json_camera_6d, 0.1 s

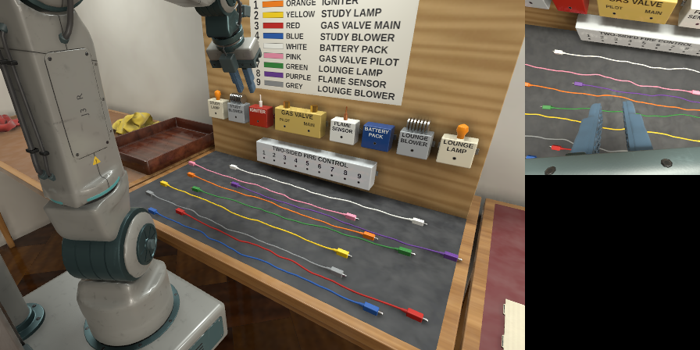R -41 -219 791, 23 57 79, 92 12 -36, 22. Base. Camera 528, -3 -89 -46
{"arm": {"position": [-0.041, -0.219, 0.791], "rotation": [0.300, -0.815, 0.497, 0.925, 0.121, -0.360], "gripper": 0.022}, "base": [0.000, 0.000, 0.000]}

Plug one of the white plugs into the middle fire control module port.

{"arm": {"position": [-0.052, -0.199, 0.847], "rotation": [0.148, -0.822, 0.550, 0.975, 0.030, -0.218], "gripper": 0.022}, "base": [0.000, 0.000, 0.000]}
